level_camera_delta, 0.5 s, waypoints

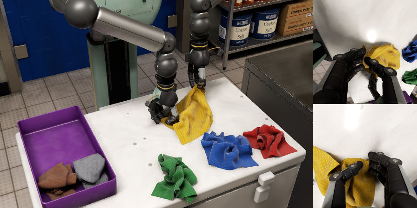R 29 914 1116, -1 100 1, -78 -1 63, 12, tips 0 -13 142, 23 16 145, 0 16 145, -23 15 145. L 162 842 1241, 4 98 -17, 22 -17 -96, 0, tips 0 7 142, 23 -6 145, 0 -10 146, -23 -6 144. Base. Camera 1780, 0 60 80, 100 0 0

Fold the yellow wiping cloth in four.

R496502503500500500492t500504500i500496500m500497500r500497500 L500500500t500497498i500500500m500504498r500500500 B500500500
